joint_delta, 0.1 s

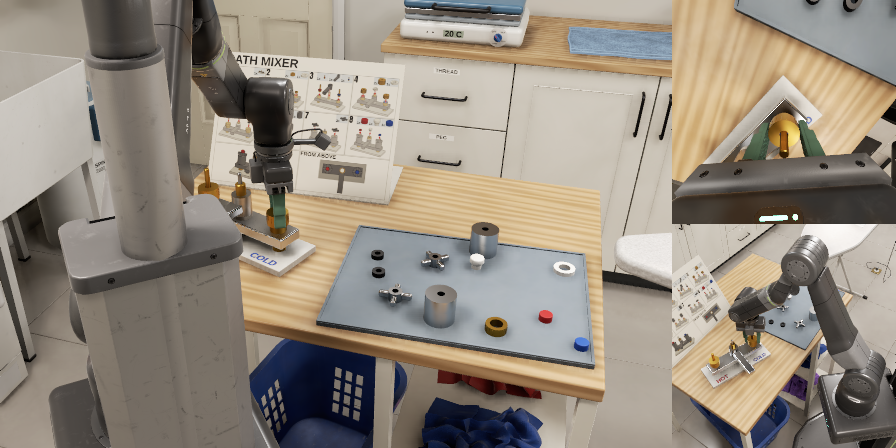R joints 33 39 94 0 47 69, 412 -311 89, 0 0 -100, -98 22 0, 40. Torso joints 481. Base. Camera -660 67 737, 78 -36 -51, -42 -91 0

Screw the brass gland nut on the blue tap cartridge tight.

R500499502502499773494 B500500500
